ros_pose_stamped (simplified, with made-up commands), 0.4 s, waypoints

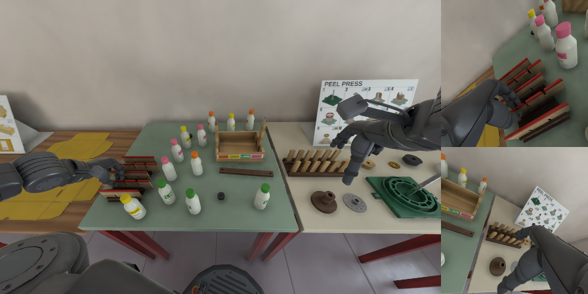R 420 -155 241, 0 0 -100, 100 0 0, 96, tips 15 -12 123, 24 105 124, 6 106 125, -10 40 66, -21 39 59. L 247 503 60, 0 0 -100, -94 -34 0, 7, tips 15 -37 124, 23 -59 125, 7 -59 125, -10 -40 66, -21 -39 59. Base. Camera 99 31 514, 67 27 -69, 35 -94 -2
right_pose: {position: {x: 0.4200, y: -0.1552, z: 0.2411}, orientation: {x: 0.707, y: 0.708, z: 0.001, w: 0.001}}
right_gripper: {position: 0.0960}
right_thumb: {thumb_x: 0.0151, thumb_y: -0.0123, thumb_z: 0.1230}
right_index: {index_x: 0.0238, index_y: 0.1054, index_z: 0.1243}
right_middle: {middle_x: 0.0062, middle_y: 0.1063, middle_z: 0.1253}
right_ring: {ring_x: -0.0097, ring_y: 0.0404, ring_z: 0.0659}
right_little: {little_x: -0.0212, little_y: 0.0389, little_z: 0.0595}
left_pose: {position: {x: 0.2474, y: 0.5025, z: 0.0597}, orientation: {x: -0.818, y: 0.575, z: -0.001, w: 0.002}}
left_gripper: {position: 0.0070}
left_thumb: {thumb_x: 0.0150, thumb_y: -0.0369, thumb_z: 0.1239}
left_index: {index_x: 0.0234, index_y: -0.0589, index_z: 0.1250}
left_middle: {middle_x: 0.0065, middle_y: -0.0589, middle_z: 0.1250}
left_ring: {ring_x: -0.0097, ring_y: -0.0398, ring_z: 0.0659}
left_little: {little_x: -0.0212, little_y: -0.0389, little_z: 0.0594}
base: {forward: 0.0000, left: 0.0000, turn_left: 0.000}

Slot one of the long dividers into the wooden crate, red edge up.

right_pose: {position: {x: 0.4205, y: -0.1552, z: 0.2409}, orientation: {x: 0.707, y: 0.707, z: 0.001, w: 0.001}}
right_thumb: {thumb_x: 0.0149, thumb_y: -0.0120, thumb_z: 0.1231}
right_index: {index_x: 0.0231, index_y: 0.1056, index_z: 0.1243}
right_middle: {middle_x: 0.0059, middle_y: 0.1063, middle_z: 0.1253}
right_ring: {ring_x: -0.0098, ring_y: 0.0407, ring_z: 0.0659}
right_little: {little_x: -0.0206, little_y: 0.0391, little_z: 0.0591}
left_pose: {position: {x: 0.2476, y: 0.5021, z: 0.0580}, orientation: {x: -0.818, y: 0.575, z: 0.002, w: -0.001}}
left_gripper: {position: 0.0004}
left_thumb: {thumb_x: 0.0150, thumb_y: -0.0399, thumb_z: 0.1239}
left_index: {index_x: 0.0235, index_y: -0.0527, index_z: 0.1251}
left_middle: {middle_x: 0.0066, middle_y: -0.0526, middle_z: 0.1251}
left_ring: {ring_x: -0.0098, ring_y: -0.0399, ring_z: 0.0658}
left_little: {little_x: -0.0206, little_y: -0.0392, little_z: 0.0591}
base: {forward: 0.0001, left: -0.0002, turn_left: 0.000}
